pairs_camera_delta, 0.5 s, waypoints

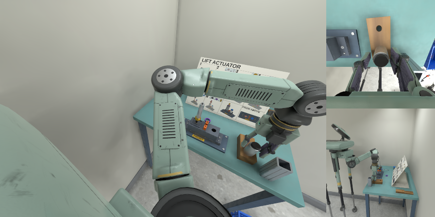R 363 154 435, 0 73 68, 85 36 -39, 52. Base. Camera 487, 0 -73 -68

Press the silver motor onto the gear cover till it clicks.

position x=+1 y=+0 z=+0 grip=-46 | base forward=+0 left=+0 turn_left=+0.0
